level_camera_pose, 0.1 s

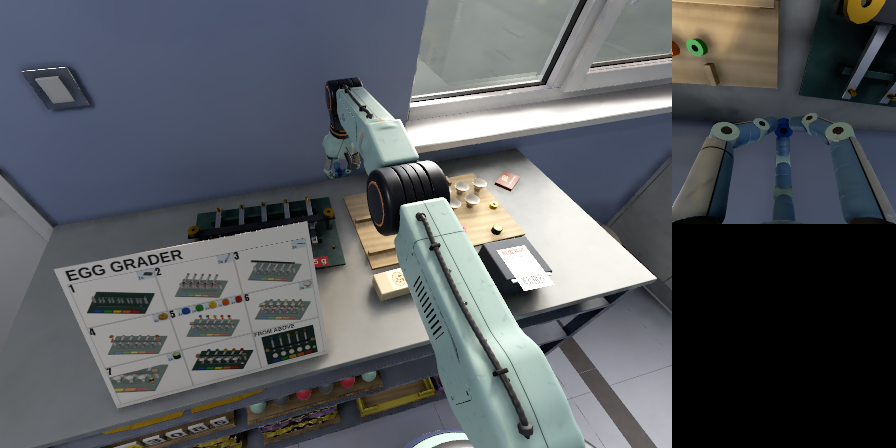R 8 589 737, -4 98 19, -98 -8 20, 16, tips 0 -17 145, 14 7 145, -14 7 146. Base. Head -15 48. Camera 704, 0 74 67, 100 0 0
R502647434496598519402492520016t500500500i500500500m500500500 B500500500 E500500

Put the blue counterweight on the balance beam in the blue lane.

R502647434496598519402492520001t500507497i490496495m511494494 B500530500
